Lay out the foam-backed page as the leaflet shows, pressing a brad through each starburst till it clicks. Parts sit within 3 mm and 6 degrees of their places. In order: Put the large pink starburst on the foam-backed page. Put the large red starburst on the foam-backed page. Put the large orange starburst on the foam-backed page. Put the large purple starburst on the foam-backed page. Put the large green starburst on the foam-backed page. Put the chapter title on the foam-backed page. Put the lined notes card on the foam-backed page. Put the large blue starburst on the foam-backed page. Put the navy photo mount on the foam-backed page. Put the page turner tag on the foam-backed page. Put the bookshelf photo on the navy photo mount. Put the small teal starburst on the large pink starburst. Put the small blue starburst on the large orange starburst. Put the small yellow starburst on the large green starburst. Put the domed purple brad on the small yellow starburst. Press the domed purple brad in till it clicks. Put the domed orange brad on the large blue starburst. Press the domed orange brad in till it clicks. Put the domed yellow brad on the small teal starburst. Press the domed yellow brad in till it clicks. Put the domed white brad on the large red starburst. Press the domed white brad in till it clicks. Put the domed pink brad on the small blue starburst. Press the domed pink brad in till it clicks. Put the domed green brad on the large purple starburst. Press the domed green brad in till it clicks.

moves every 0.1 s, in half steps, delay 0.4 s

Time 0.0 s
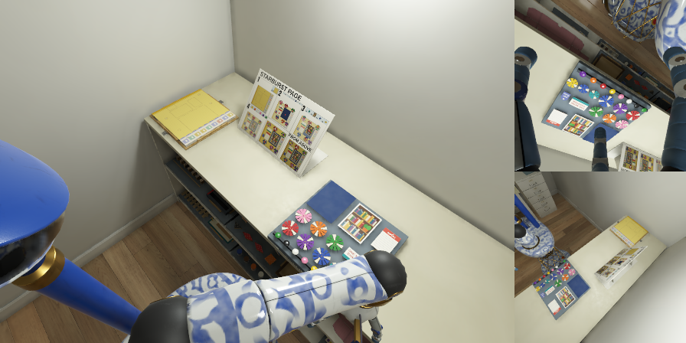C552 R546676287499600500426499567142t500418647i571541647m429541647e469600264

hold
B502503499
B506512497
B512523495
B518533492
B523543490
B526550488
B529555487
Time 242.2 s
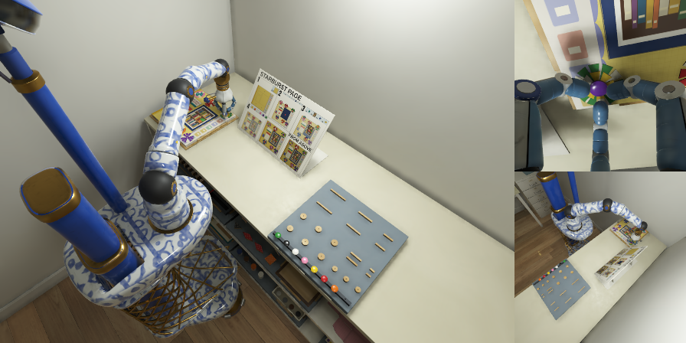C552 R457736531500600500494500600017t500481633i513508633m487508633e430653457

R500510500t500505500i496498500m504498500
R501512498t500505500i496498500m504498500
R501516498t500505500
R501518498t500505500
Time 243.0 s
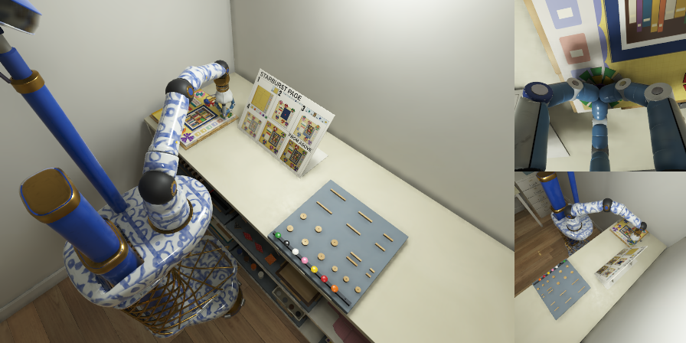C552 R457737530500600500494500600001t500490633i507504633m493503633e430653457

R502514501
R502508501
R502500501
R502490501
R501480492500502500500
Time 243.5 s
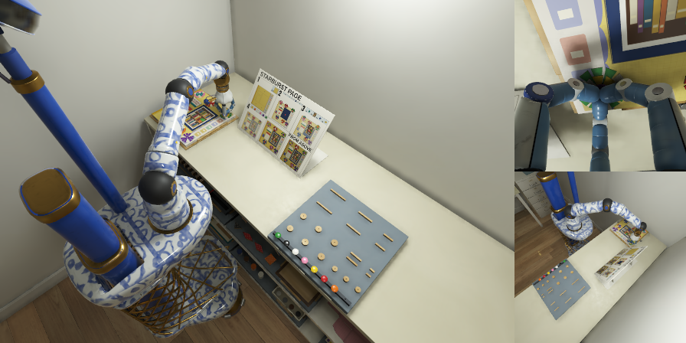C552 R457737530500600500494500600000t500491632i507504632m493504632e430653457

R501472473m504498498
R503476444500504500500t500501499i498499498m503499498e476434472
R509486412500508500500t500494500i505503500m495503500e474416459
R515494393498510499500t500486500i513507500m488508500
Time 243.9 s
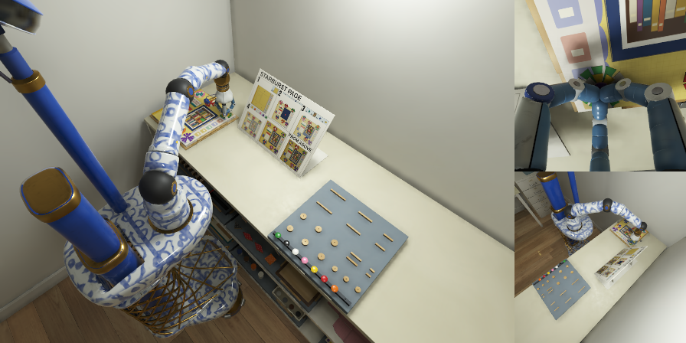C552 R457736530500600499494501600000t500492633i507504633m493503633e430653457

R522496387498510499500t500484501i515509500m485509500
R526498386498510499500
R529498385498512499500t500495500
R533498386498512499500i502501500
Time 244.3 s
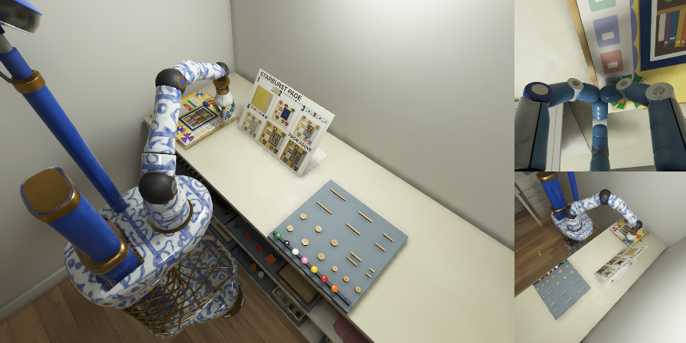C552 R458732516500600500499500600005t500489633i508505632m492504632e426639451

R536498390498512499500
R538498390497512501500
R541496392497512501500
R545498393498512499500e514472461
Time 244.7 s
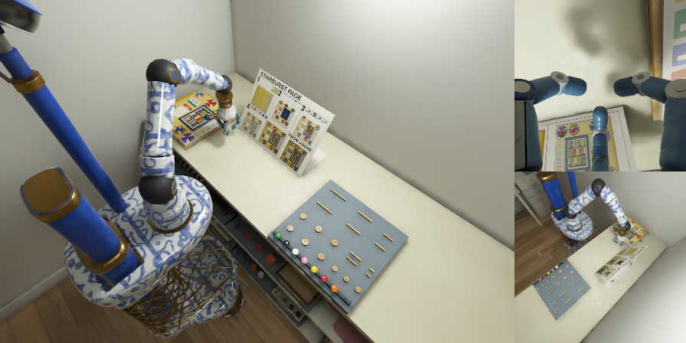C552 R464732493500600501507499600034t500475633i522513632m479512633e426624439

R546498396498512499500
R548498396496512501500
R553498396497512501500
R554498398498512499500
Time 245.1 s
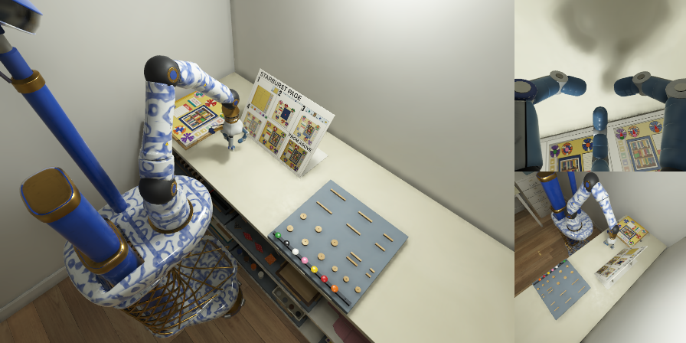C552 R471732472500600501514499599035t500475633i522513633m478513633e430615428

R556498399498512499500
R557498402498512499500
R559498400498514499500
R561498403498514499500e533502480
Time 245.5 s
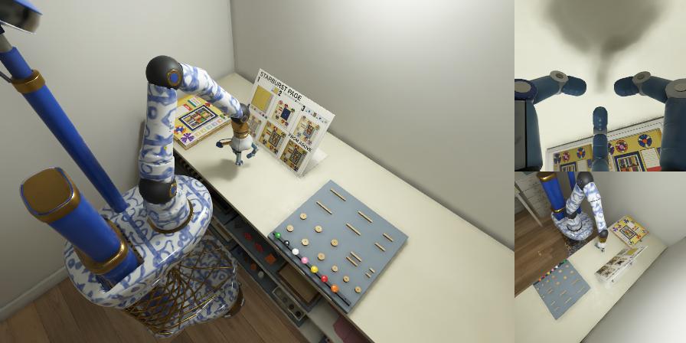C552 R483732448500600500524500597035t500475633i522513633m478513633e435610419

R561498403498512499500e536506483
R562500405498512499500
R562500405498514499500
R564500406498514499500
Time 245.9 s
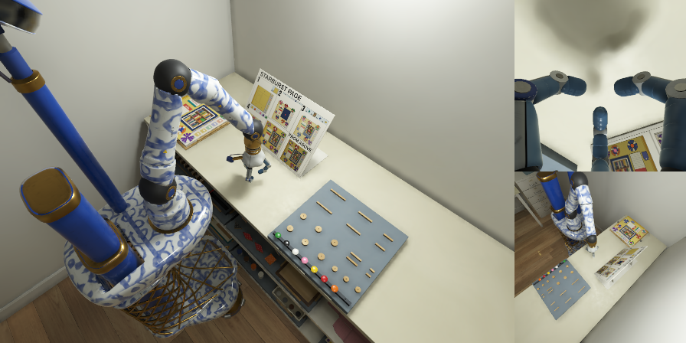C552 R494731429500600500532500595035t500475633i522513633m478513633e442608412

R564498404500512500500
R564498404500512500500
R564498404498514499500e552524480
R564500404498514499500e554528479
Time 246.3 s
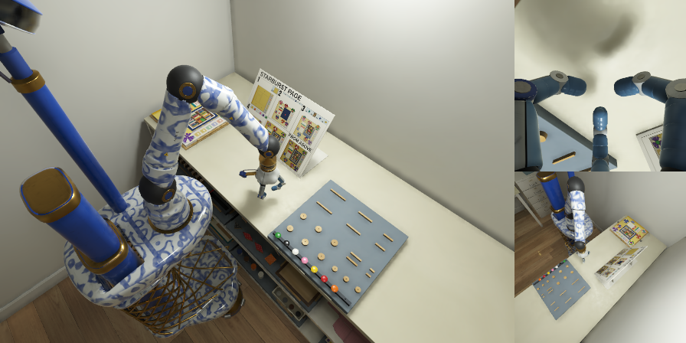C552 R508731406500600500542500591035t500475633i522513633m478513633e450610408

R562500405498512499500e554530473
R560500405501512498500e553530466
R561500403501514498500
R559500400499514497500
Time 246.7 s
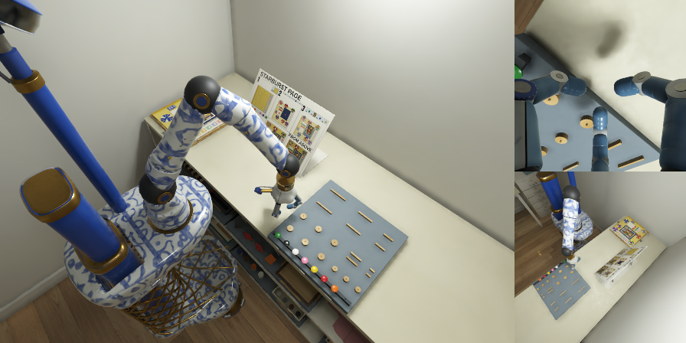C552 R522731386499600500550501586035t500475633i522513633m478513633e462614402

R555498401499512497500
R554498398501512498500
R552500398500512500500
R553500396498514499500
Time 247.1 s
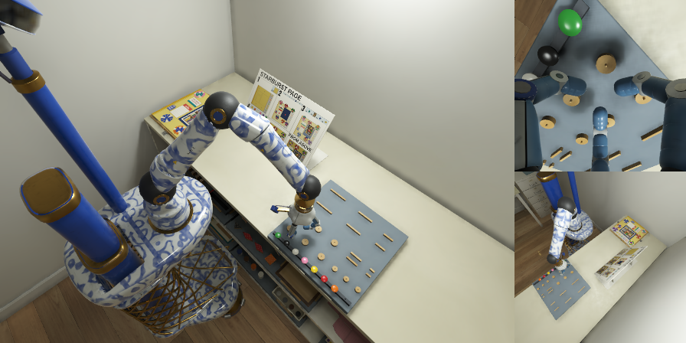C552 R535731366499600500558500581035t500475633i522513633m478513633e474621395

R553500396499514497500e543556441
R549500401499512497500
R544500407499510497500
R537500422501510498500
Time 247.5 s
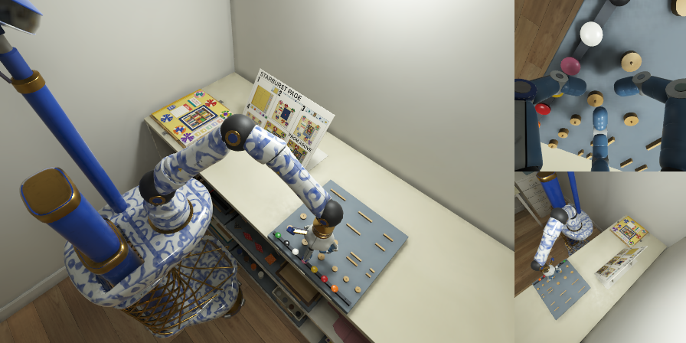C552 R545730347499600500564500577035t500475633i522513633m478513633e484630384

R527498442
R519498466499504497500
R509500486
R503500497
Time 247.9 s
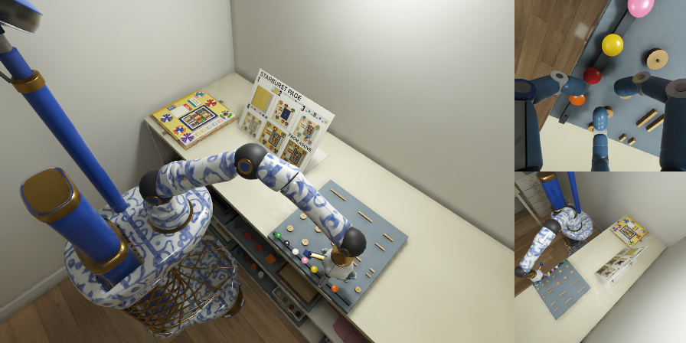C552 R556730324499600500571501570035t500475633i522513633m478513633e493642370

hold
hold
R499514502
R499528502503498499500
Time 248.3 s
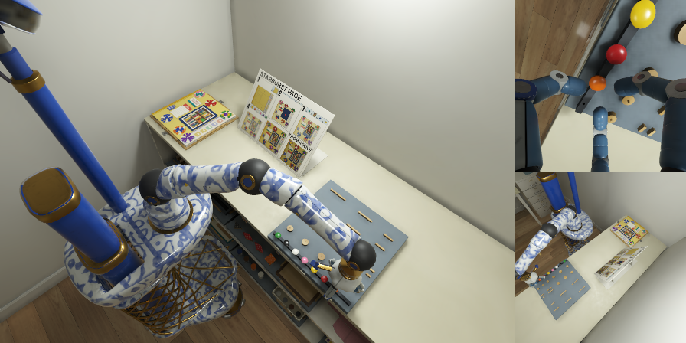C552 R559730317499600500573501568035t500475633i522513633m478513633e495649363

R499530502
R498524499500500500500
R498514499
hold
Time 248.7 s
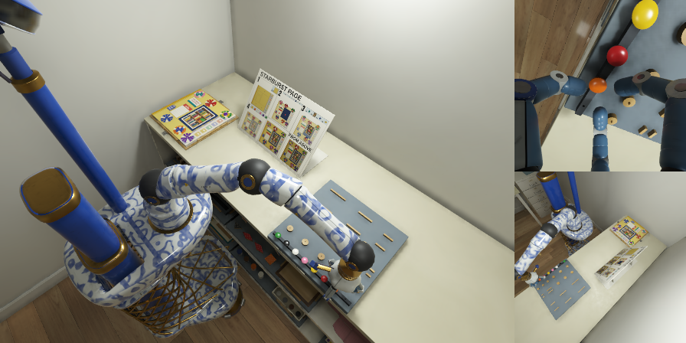C552 R559732317500600500573500568035t500475633i522513633m478513633e495649363

hold
Rt500504499i498499500m502499500
Rt500506499i496498500m504497500
Rt500506500
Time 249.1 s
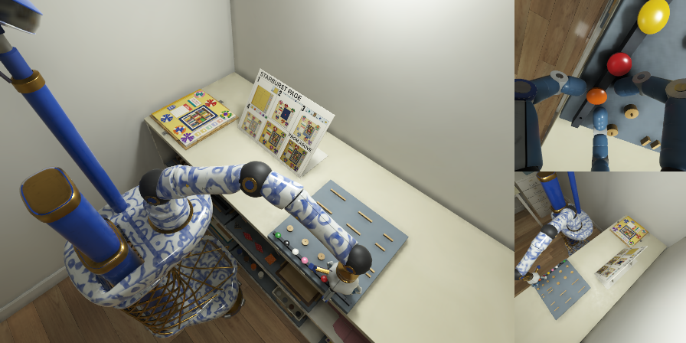C552 R559736317500600500573500569035t500475633i522513633m478513633e496651362

Ri496498500m504497500
Rt500498500i496497500m505498500
Ri496497500m505498500
Ri496497500m505498500
Ri496498500m504497500
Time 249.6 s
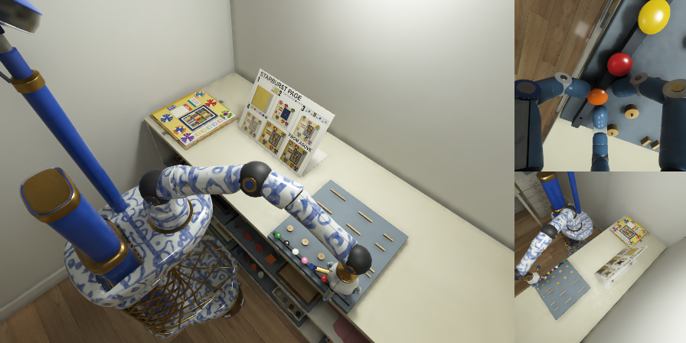C552 R559736317500600500573500569027t500479633i519511633m481511633e496651362

Ri495498500m504497500
Ri495498500m500500499
Rt500502500i499499499m502499499
Rt500504498i498499497m503498497
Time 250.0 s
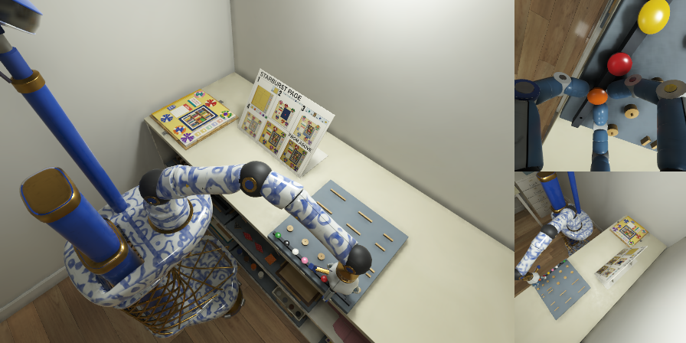C552 R559736317500600500573500569021t500478633i515508633m486508633e496651362

Rt500504499
Ri498498498
Rt500502499
hold
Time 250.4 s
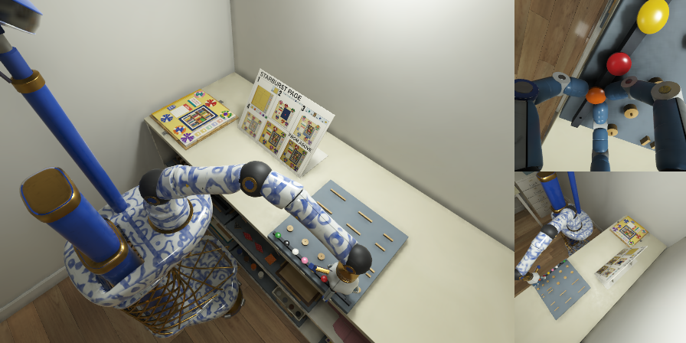C552 R559736318500600500573500569019t500477633i512507634m487508633e496651362

hold
R500494500
R500488500
R500482500
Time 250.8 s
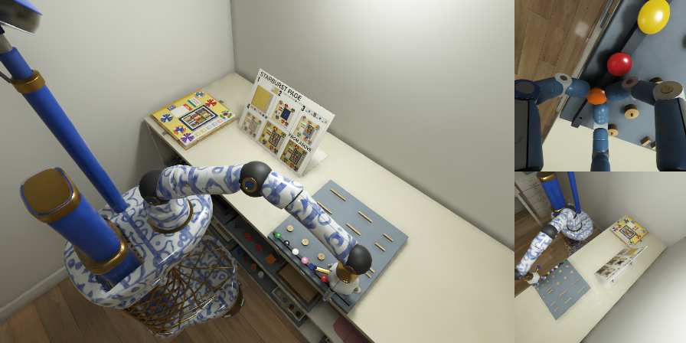C552 R559736317500600500573500569018t500479633i512508632m488508632e496651362

R499476502
R491470512500498500500
R478468526500496500500
R458476553500492500500e476438555
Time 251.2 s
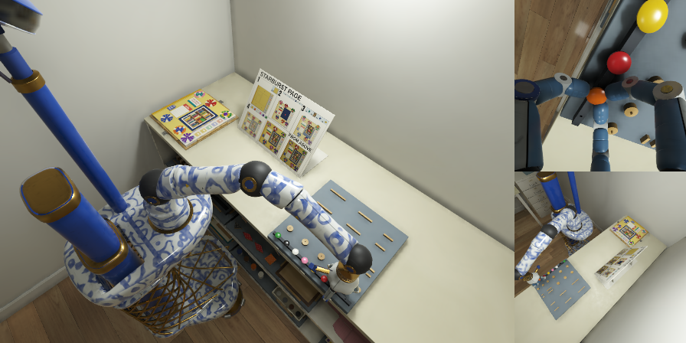C552 R559736317500600500573500569018t500479632i512508632m488508632e495651362

R437490573500490500500e466426571
R426496586499488502500
R423498589499486502500
R424498592501486503500
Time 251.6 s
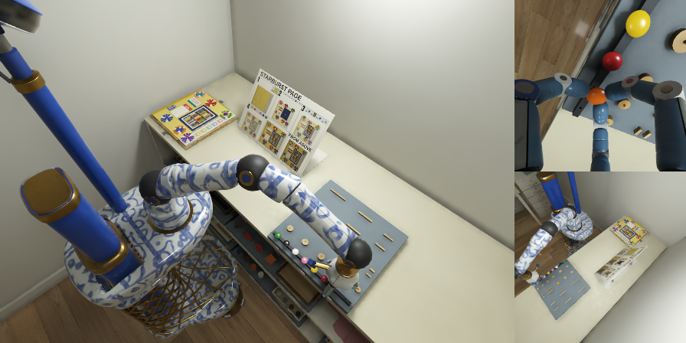C552 R557730320500600500572500570018t500478633i512507632m488508632e493645365

R425498590501486503500
R423498589501486503500
R424498587499486502500e439454544
R426498588499488502500
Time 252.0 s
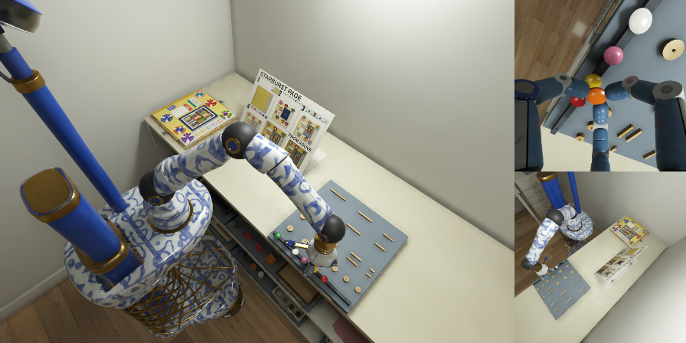C552 R543728336501600500566499575018t500478633i512507632m488508632e484629379

R425500590499488502500
R426500588501486503500
R426498588501486503500t500503498i498499499m502497499
R427498590501488503500
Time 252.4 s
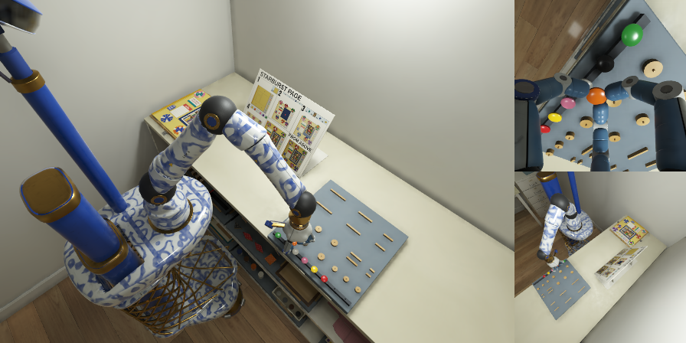C552 R527728355501600500558499581018t500478633i512507632m488508632e471617389

R431498592499488502500
R437498592499486502500
R440500595501486503500
R445500599502488501500
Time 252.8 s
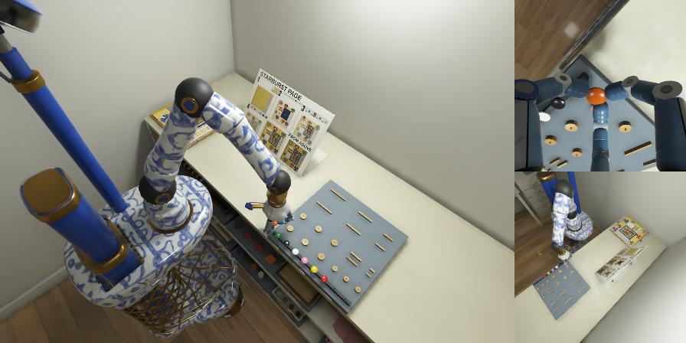C552 R511728374501600500550499586018t500478632i512507632m488507632e456609394

R448498602502488501500
R447498604502488501500e464496523
R449500601502488501500e468500524
R443500598502488501500
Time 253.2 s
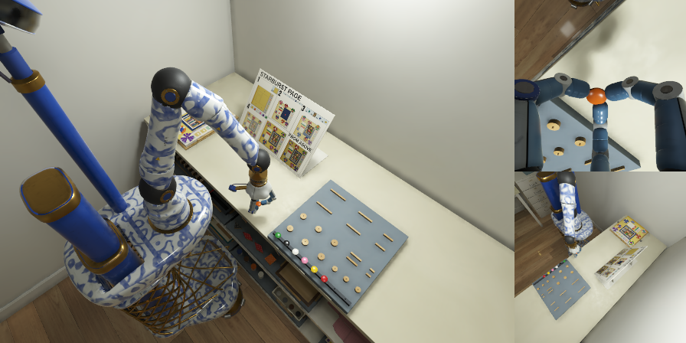C552 R497728393500600500542500591018t500479632i512508632m487507633e444604396

R438498595501488503500
R429498589501486503500
R423500585502486501500
R416500578502488501500
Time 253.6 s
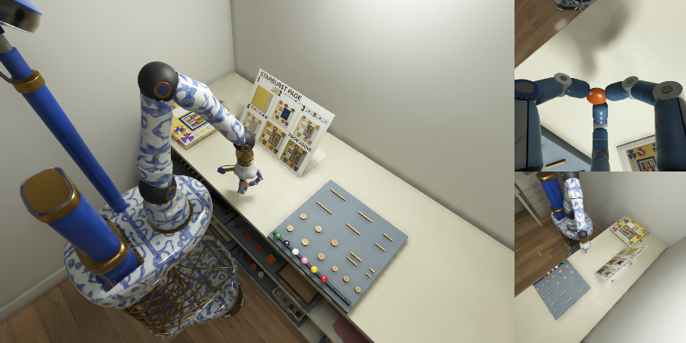C552 R486728415501600500534500594018t500479632i512508632m487507633e436603401

R412500572502488501500
R409500569501488503500
R407498568501486503500
R409498569502486501500
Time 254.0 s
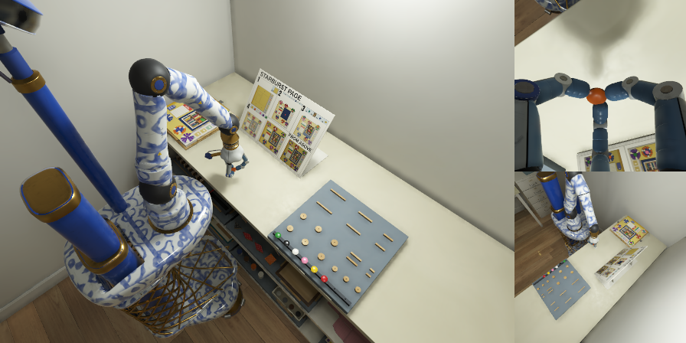C552 R473728432500600499526500597018t500479632i512508632m487507633e429603404

R410500572502488501500
R415500576501488503500
R417500583501488503500e466518541
R423500585501488503500e465522545
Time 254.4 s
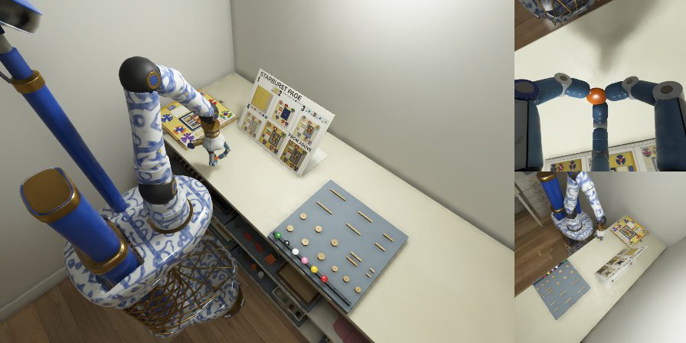C552 R454728447501600499517501598018t500479632i512508632m487507633e423603406

R424500587501486503500e466524547
R427500589501486503500
R427502590502488501500
R427502589502488501500
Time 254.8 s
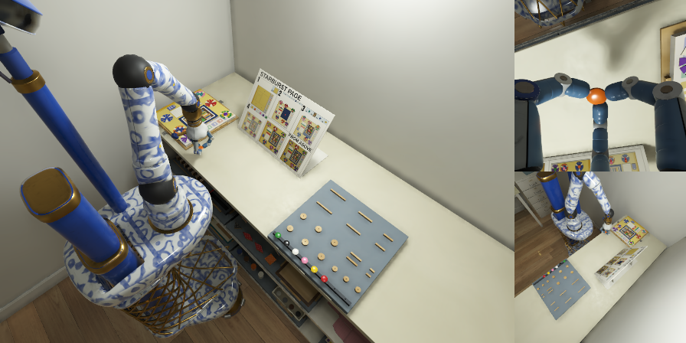C552 R433728465501600499507501600018t500479632i512508632m487507633e416606413

R425500590504488501500
R425500590503488503500
R427500590501486503500
R427502590502486501500
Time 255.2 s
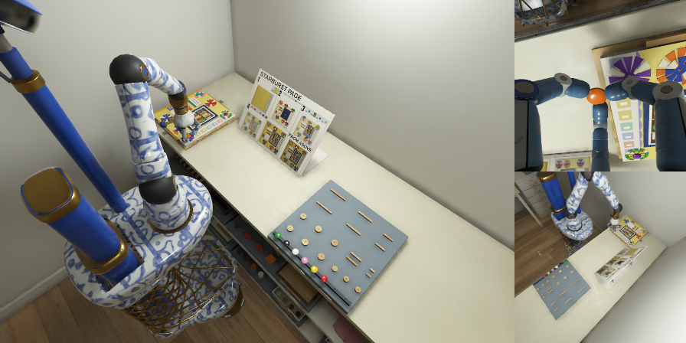C552 R417728483501600499497501600018t500479632i512508632m487507633e409612423

R427502590502488501500t500502499i499498499m503498498
R431502584502488501500
R440500576502490501500
R455500558503492503500
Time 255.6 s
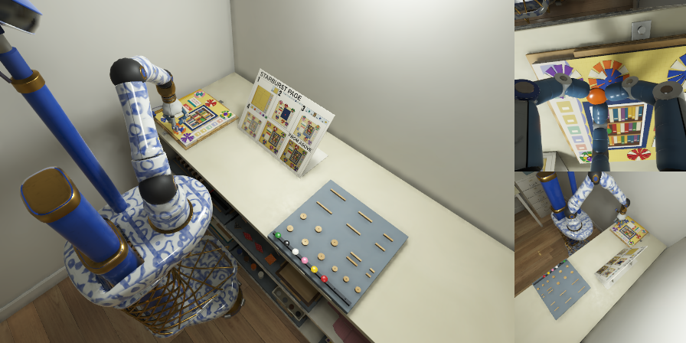C552 R401728502500600499488501599018t500479632i512508632m487507633e403621434

R468500542503494503500
R486500522
hold
hold
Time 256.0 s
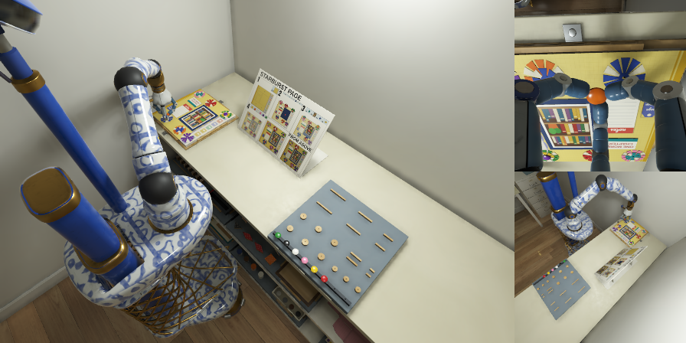C552 R387728519501600499479501598018t500479632i512507632m488508633e397635445

hold
R501512503
R503526503
R503532503e490518509
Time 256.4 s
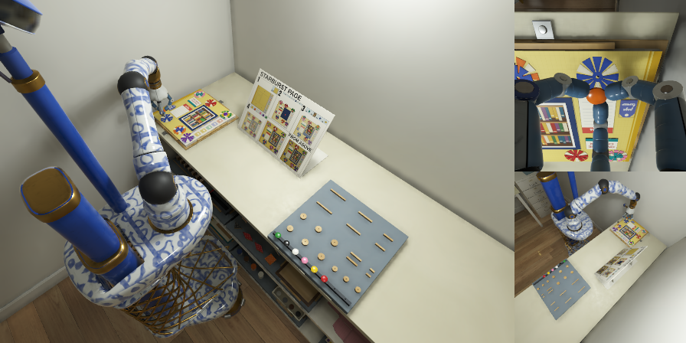C552 R382728524500600500477500597018t500479632i512507632m488508633e396640448

R504530501e491516507
R502522501
R502516501
hold
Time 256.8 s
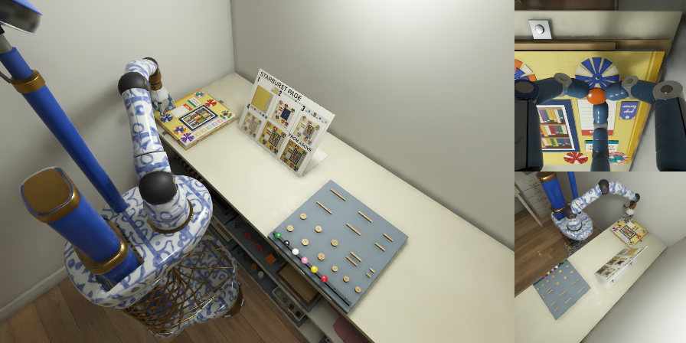C552 R382731525500600500477500597018t500479632i512507632m488508633e396641449

hold
Ri498500500
hold
R500500500
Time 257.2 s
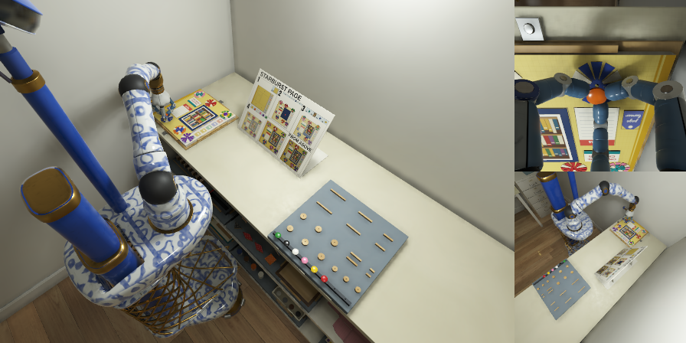C552 R383736525500600500477500597018t500479632i512507632m488508633e395644450

R499502497499500497500
R499504497
R500504500
R502502501
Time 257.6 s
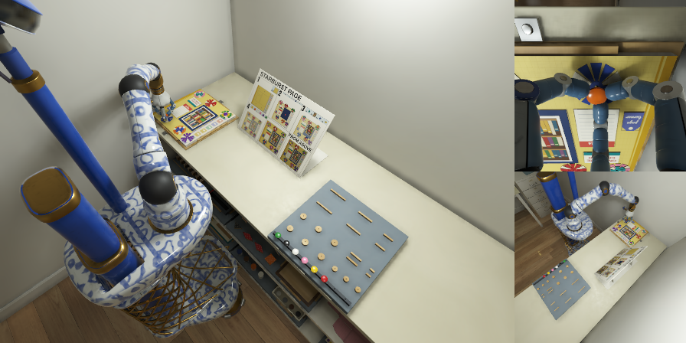C552 R383736525500600500477500597018t500479632i512508633m488508633e395644450

R500502500
R500502500
hold
Ri498498498
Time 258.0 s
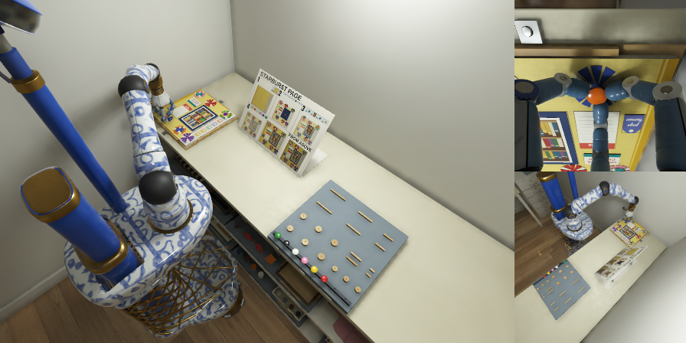C552 R383737525501600500477500597018t500479632i512508633m488508633e394645450

hold
hold
R498500499
hold
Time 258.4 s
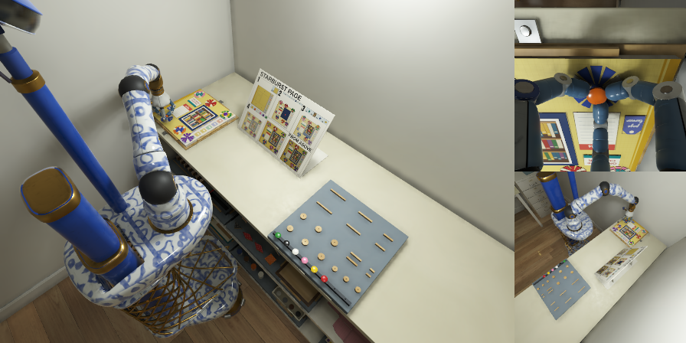C552 R383738525501600500477500597018t500479632i512508633m488508633e394645450

R500502500
hold
R500502500
R500502500
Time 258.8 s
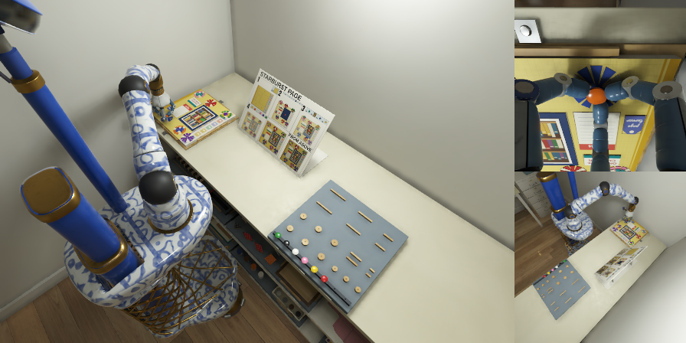C552 R383738525501600500477500597018t500479632i512507632m488508633e394645450

hold
hold
R501500498
hold
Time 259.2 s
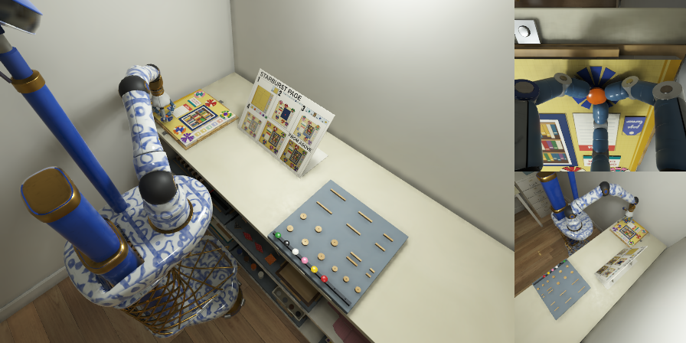C552 R383738525501600500477500597018t500479632i512507632m488508633e394645450

hold
Ri499499499m502498499
Rt500501500i499500500m501499500
Rt500499500i501500500m499500500
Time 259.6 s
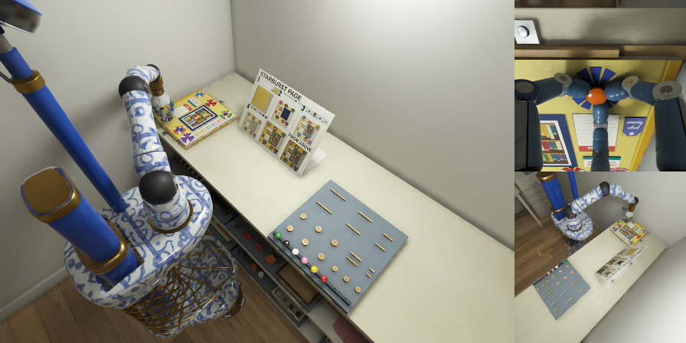C552 R383738525501600500477500597018t500479632i512507632m488508633e394645450

Rt500498500i501501500m499501500
Rt500498500i502501500m498501500
Rt500497500i502501500m498501500
Ri503502500m497502500
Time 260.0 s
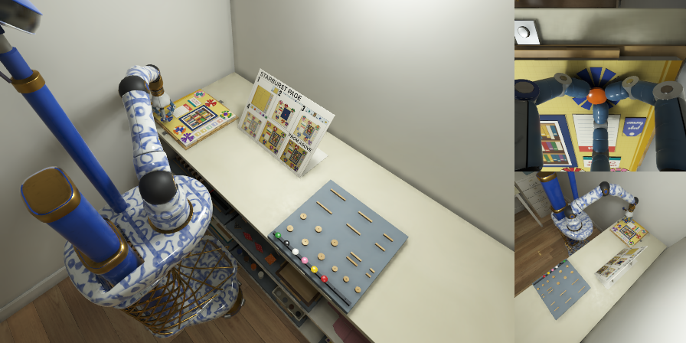C552 R383739525501600500477500597018t500479632i512508632m488508633e394645450

Rt500500499i505502500m495502500
Rt500503500
hold
R500498500
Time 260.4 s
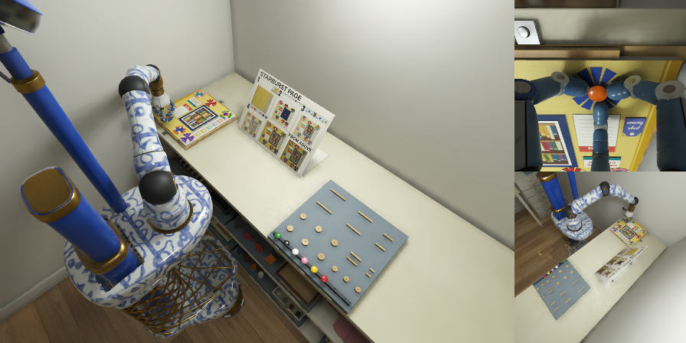C552 R383739525501600500477500597023t500475632i514509633m486509633e394645450

R500490500
R500480500t500503500i497499500m503498499
R501484496499500502500t500505500i496498500m505497499
R503494492t500505500i496498500
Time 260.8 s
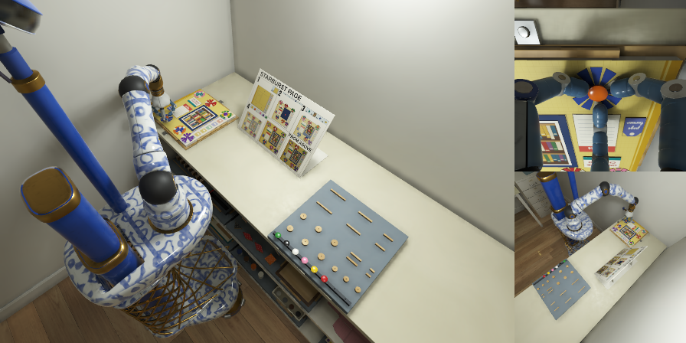C552 R383739525501600500477500597028t500478632i519511633m481511633e394645450

Rt500504500i496497500m504498500
R499500497t500503500i496497500m504498500
R498504499t500503500i496497500m504498500
R500510500t500504500i495498500m504498500
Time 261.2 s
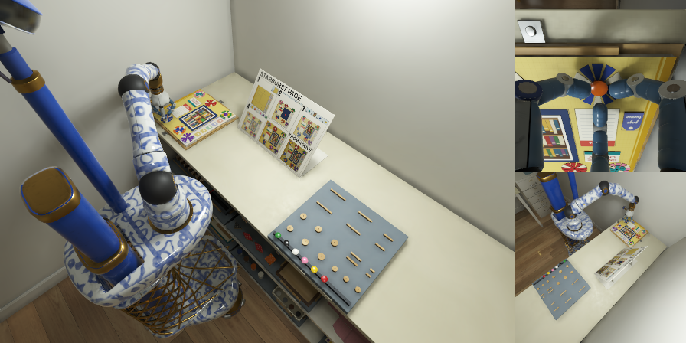C552 R383736524500600500477500597023t500480632i517510633m483509633e394644450

R500512500t500504500i495498500m504498500
R500512500t500504500i495498500m504498500
R501512498t500504500i495497500m504498500
R501516498t500504500m505498500
